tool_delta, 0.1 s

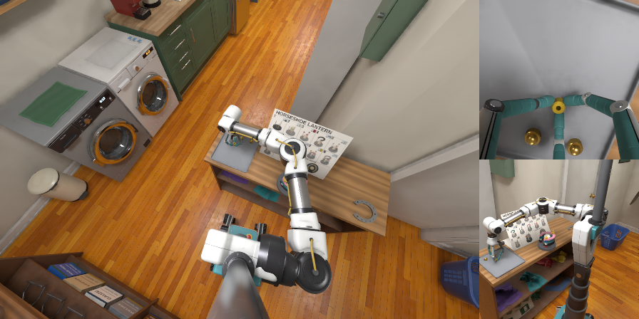R -36 995 568, 0 100 0, -79 0 61, 14, tips 0 -14 199, 11 7 199, -12 7 199. Base. Camera 1014, 0 91 42, 100 0 0

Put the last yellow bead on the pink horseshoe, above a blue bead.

R500500485500500500486t500506498i492495498m509495498
